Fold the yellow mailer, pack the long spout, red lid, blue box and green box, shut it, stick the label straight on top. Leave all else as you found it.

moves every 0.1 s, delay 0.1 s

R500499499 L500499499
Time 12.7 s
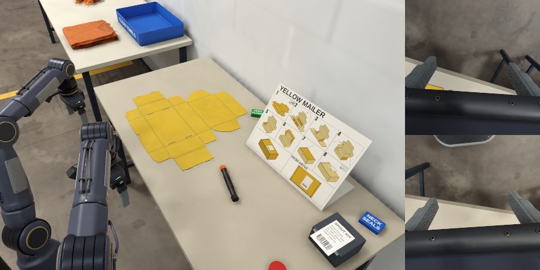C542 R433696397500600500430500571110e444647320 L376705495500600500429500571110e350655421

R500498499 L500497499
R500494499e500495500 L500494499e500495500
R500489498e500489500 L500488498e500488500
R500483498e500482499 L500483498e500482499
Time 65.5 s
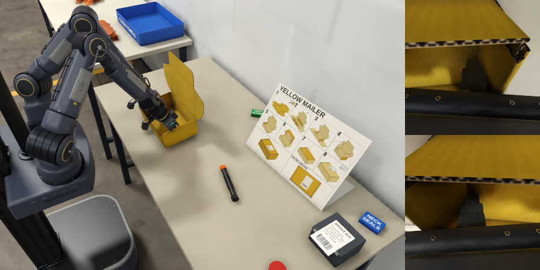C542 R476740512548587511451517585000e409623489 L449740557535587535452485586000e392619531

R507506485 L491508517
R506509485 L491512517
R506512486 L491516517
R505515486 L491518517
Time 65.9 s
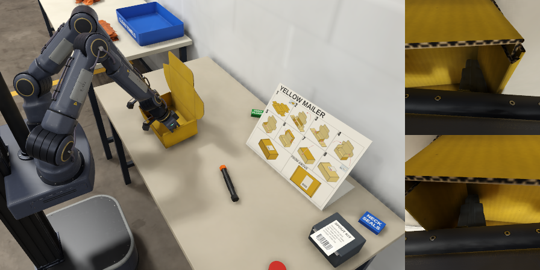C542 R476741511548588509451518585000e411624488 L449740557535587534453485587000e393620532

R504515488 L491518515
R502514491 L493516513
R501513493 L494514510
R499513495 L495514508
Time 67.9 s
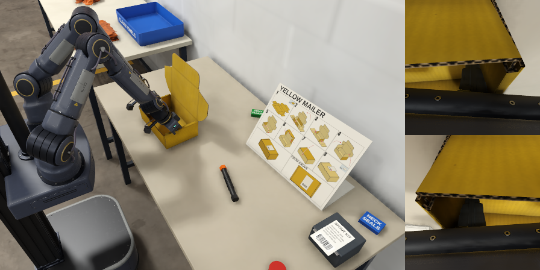C542 R478741509548587514447516583000e412623486 L448741556534587535450485585000e393620530

R507516486 L492508515
R505517488 L493508512
R503516491 L495509510
R501516494 L496509507
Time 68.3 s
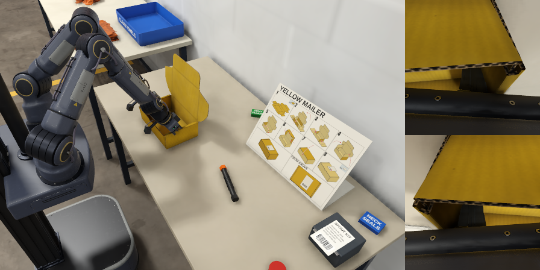C542 R478742510548587513447516583000e412624488 L448742556533587536450485585000e394621530

R499515498499502500500 L498510504
R499514498
hold
hold
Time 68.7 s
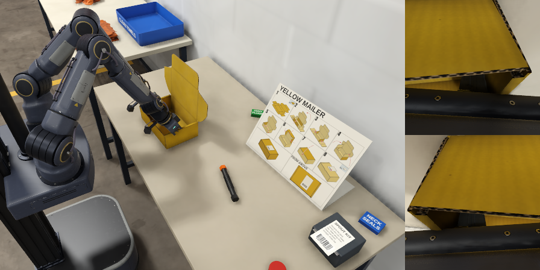C542 R477743510547588512447517583000e413625487 L448742556532587537450483585000e394621530

L498507505
hold
R499510499
R492495504
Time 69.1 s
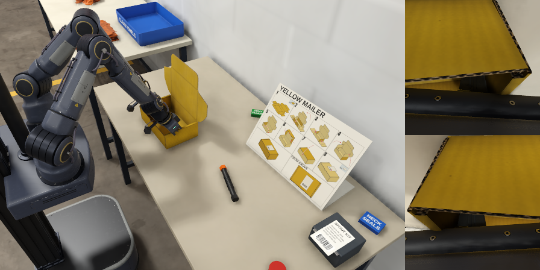C542 R477743510547588512447517583000e413625487 L448742556532587537450483585000e394621530

R484477510
R482464509501502503500e494470473
R484458503501501509500 L499505503
R491458494501502515500 L501492493
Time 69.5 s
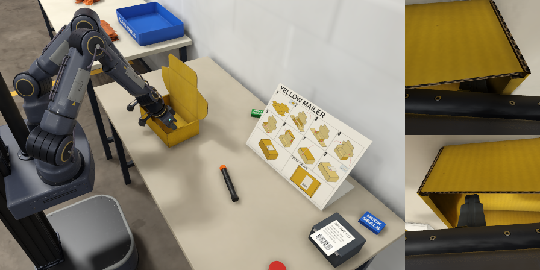C542 R471733512544589511448515584000e409618483 L447743557531588537449482584000e394621530

R493457491500501518500 L502477483
R498462485500499517500 L499462481498500495500
R505472479500495514500 L489458486494500493500
R513485475500489508500 L482459494491500491500
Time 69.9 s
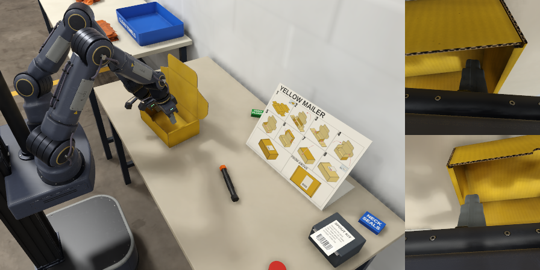C542 R470719508523597511446503584000e421608458 L447733551533587536449485584000e389616530

R519494474500484503500 L478463496491500491500
R524501471501482500500 L469474498494500494500
R528502466501482500500 L461485500497500497500
R530503463501481500500 L469495500
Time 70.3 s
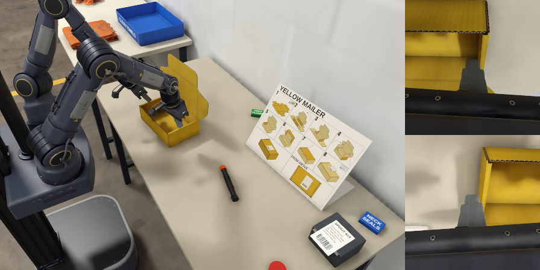C542 R478717497515598516429500570000e429609443 L436720549542587526448499585000e371604533

R530503463501481499500 L486499500
R531504464501481499500
R531504463500481499500
R530504464500481499500
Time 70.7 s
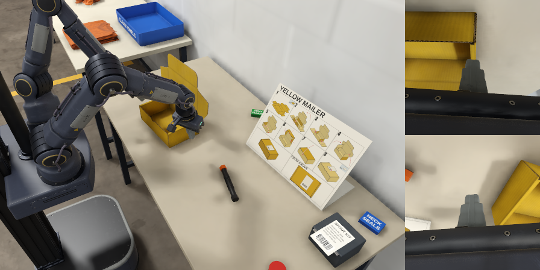C542 R491718482511597521413499549000e436614430 L431719549543587526448500585000e366601533

R529503464501481499500
R530504463501481500500
R529503464501481500500
R529503465501481499500
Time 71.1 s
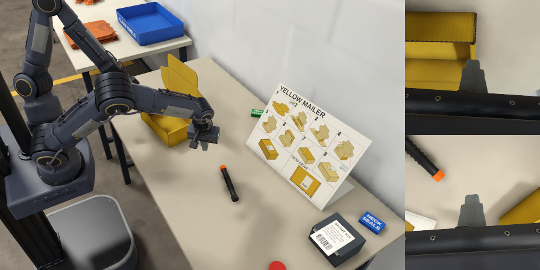C542 R505720465504597524402499520000e444623417 L431719549543587526448500585000e366601533

R529503465501481499500
R530504464500481499500
R529504465500481500500
R529503465501481500500
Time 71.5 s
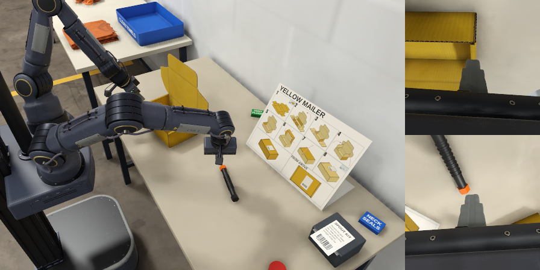C542 R518721450498597525400500493000e451634411 L431719549543587526448500585000e366601533

R528503466501482499500
R518502477500488499500
hold
hold
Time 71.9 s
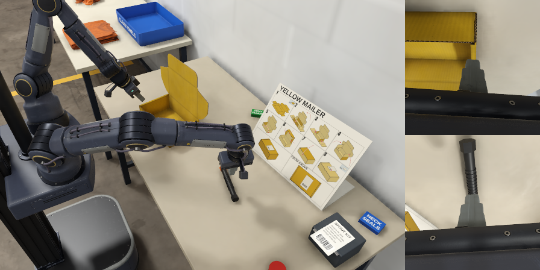C542 R526723440493597525403500476000e455644410 L431719549543587526448500585000e366601533

hold
hold
hold
R499499500 L499500501
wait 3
R498508503500500500540 L498500500500498500538
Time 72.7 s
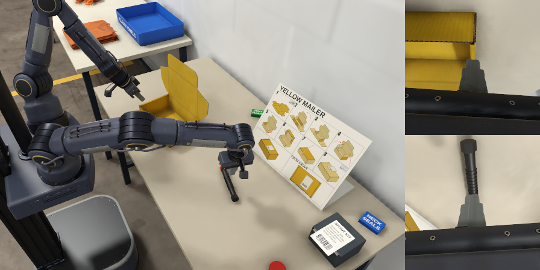C542 R526722440494597525403500476000e455644411 L431719550543587526448500585000e366601533

R498516505500500500540 L498501500500496500500
R498521506500500500540 L499502500500496500500
R499520505500500499540 L500502499500496500500
R498519505500500500533 L499502499500495500500
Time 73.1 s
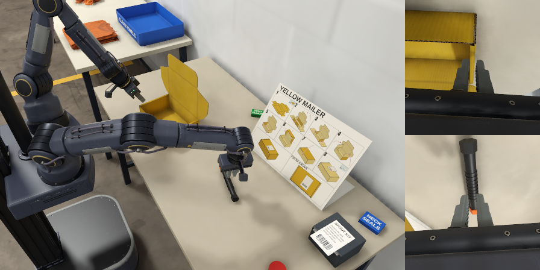C542 R526728442494597525403500476019e457647411 L431720549541587528444500583017e367601532

R498518505 L500503500500496500500
R498516505 L502508502500498500500
R498514505 L505514505e518509499
R497513504 L506518506
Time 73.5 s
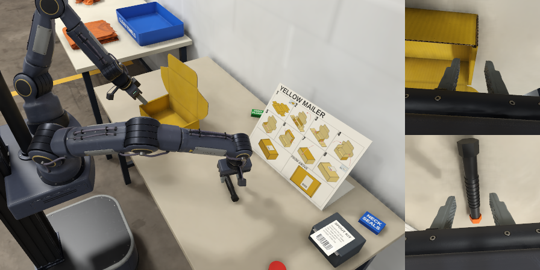C542 R525736444493597525403500476052e458651412 L432721549540587530440499580038e370602530

R497514504 L507518507
R498514504 L507518507
R498512504 L506517506
R498507503 L503511504
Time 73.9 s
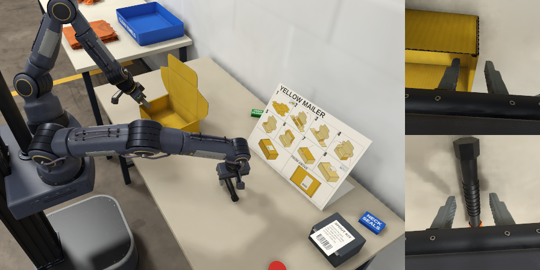C542 R525742445493597525403499476052e459653413 L435729552539587530440499580038e378607531

R498502502
L499499500500500499500
hold
R499499500
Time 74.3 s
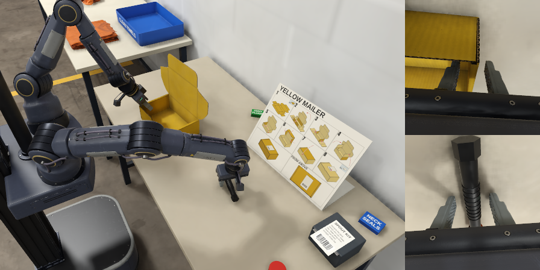C542 R525744446493597525403500476052e460655413 L436732553540587530440500580038e380609533

hold
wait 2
R498498500
hold
hold
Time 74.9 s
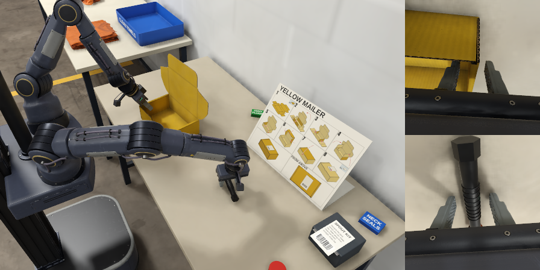C542 R525744446493597525403500476052e460654413 L436732553540587530440500580038e380609533

R499499500
hold
R499499500500500500460 L499500500500500500470
hold
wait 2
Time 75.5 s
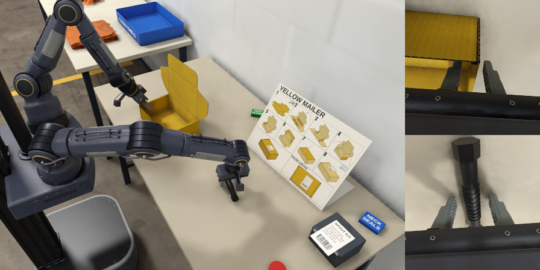C542 R525744446493597525403500476035e460655413 L436732553540587530440500580018e381609533

hold
hold
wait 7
R499497500
R498492500 L502499495
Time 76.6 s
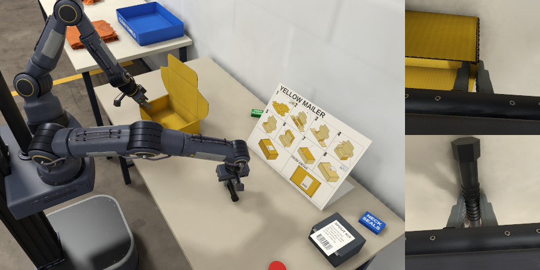C542 R525744446493597525403500476020e460655413 L436732553540587530440500580009e380609533

R498485500 L509498486e507502482
R498472500 L518499474500501500500e511504473
R498457499 L526499464500502500500e513507473
R494447499500499499500 L530499458500502500500e514510481
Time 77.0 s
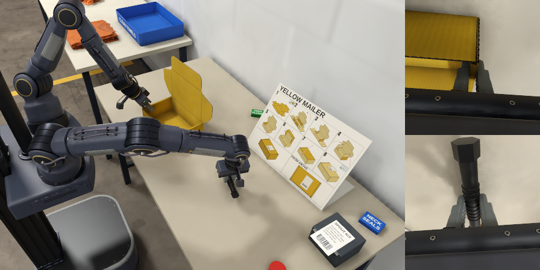C542 R525736446494597525403500476020e458651412 L441732546540587530441500580009e383610527

R489447498500498500500 L532499455500502500500
R483457497500494500500 L532500456500502500500
R478471496500488500500 L532500456500503500500
R473480496500484500500 L532499454499503499500
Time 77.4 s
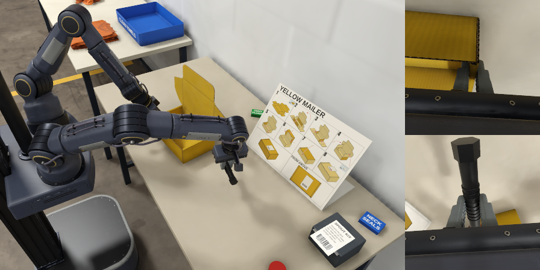C542 R519716444492597525405501467020e451636409 L457732525541587529443499582009e390616519

R469487495500483501500 L531499455499503499500
R475492497500487501500 L531499457
R486496499500493500500 L533499456500502500500
R496498500 L532499456500503500500
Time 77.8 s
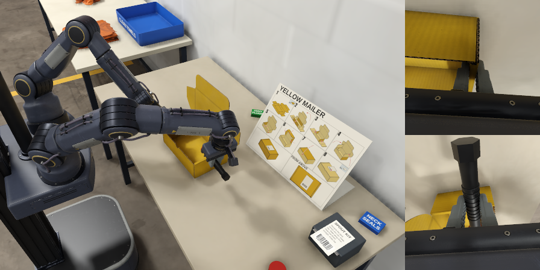C542 R509713443487597523413500451020e446630406 L471732507541587528445500584009e397624513

L532499457e518527485
L532499456500502499500e518530483
L531499457500502499500
L531499456500503499500
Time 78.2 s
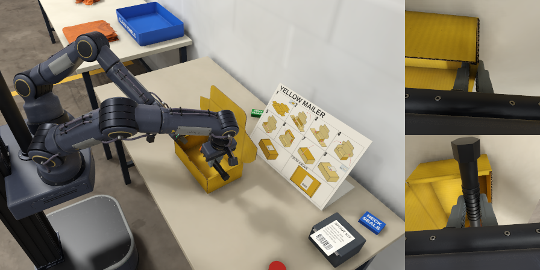C542 R510713443487597523413500451020e446630406 L484732489542587527448499585009e404635506

L532499456500503499500
L529500462
L522500470500502499500
L512499482
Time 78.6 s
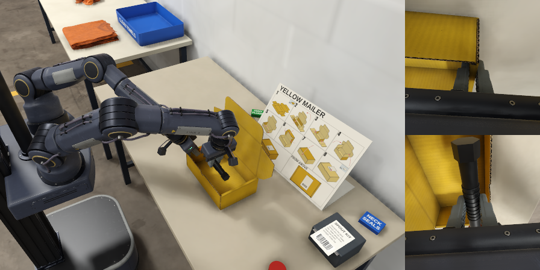C542 R510713443488597523413500451020e446630406 L495732474543587526449499586009e408647498

L506500490
hold
hold
L500499496501500501500
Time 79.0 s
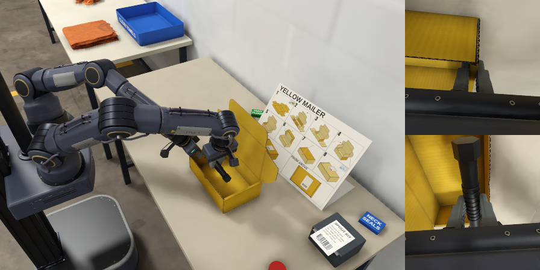C542 R511712441489597521412501452020e446630406 L497732472544586524451501587009e409651495

hold
hold
R496500504 L499499498502500501521
R499500499502498502500 L498499498
R503500494 L497499499
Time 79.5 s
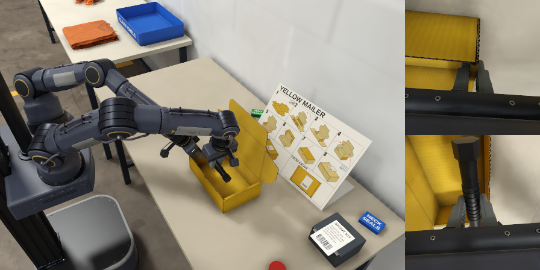C542 R511713440488597522413500451020e447631406 L497732472545586523451502587009e409651495

R505500491
R503503493
R500507498 L497496501
R498508501 L489481498
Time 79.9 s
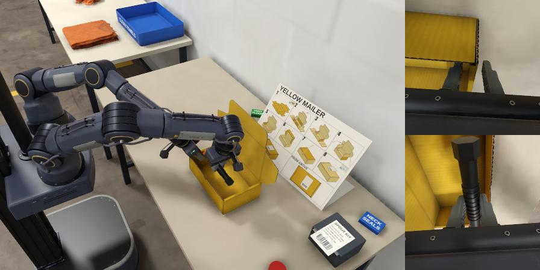C542 R513713438487596523413500451020e448633405 L497732471544587525451500587030e409652495

R498509501 L479465497
R498509501 L472465509500502500500
R497512502 L470478527500504500500
R496527507 L470489541500505500500e485460537
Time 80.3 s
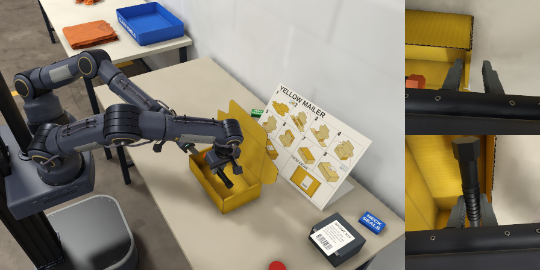C542 R513718438487596523413500451020e449635405 L489721473544586524453500588030e402634500

R493541512 L471494545500506500500
R491544514 L472496546500506501500
R492538512 L472496546500506501500
R495530507 L472496545500506500500
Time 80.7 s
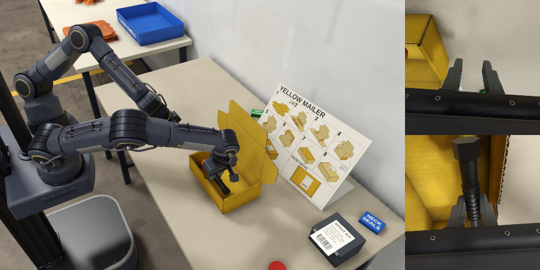C542 R510734443487596523413500451020e453641406 L477719491546586520460500592030e395621515

R496526504 L472497545500506500500
R498516501 L472497546500506500500
L473497545500506501500
R499499500 L472496546500506501500
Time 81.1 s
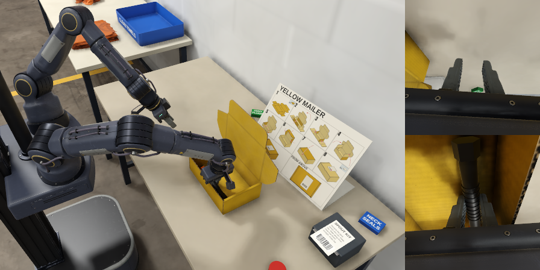C542 R509743444487597523413500451020e455645407 L466718509548586516469500595030e385612527

L474496543500505500500
L482498528500503500500e486494521
hold
hold
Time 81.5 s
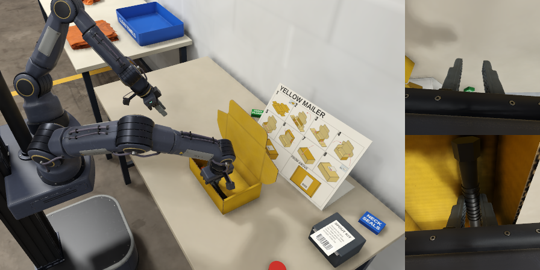C542 R509743444487597523413500451020e455645407 L458717523549586513475500597030e379609535

hold
R499499500500500500512 L491500519500502500539
L484502538500504500500
L480503548500505500500
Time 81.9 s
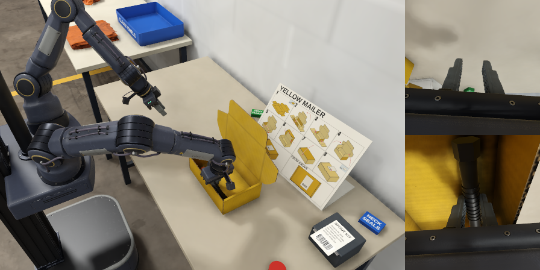C542 R509743444487597523413500451020e455645407 L456717528548587512477500597031e376608540

R499497501 L480503547500505500500
R499487500 L479502546500505500500
R499475501 L479503548500506500500
R497468503 L479503548500506499500
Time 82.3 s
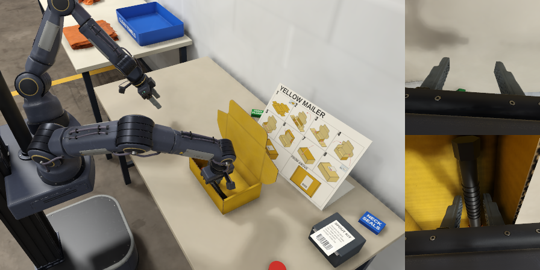C542 R509740444487597523413500451032e453642407 L448718547549587508484500599069e367609554

R496470505 L480503547500505499500
R495471508 L480503546500505500500
R493471511500501500500 L480502547500505500500
R492472512 L479503547500505500500
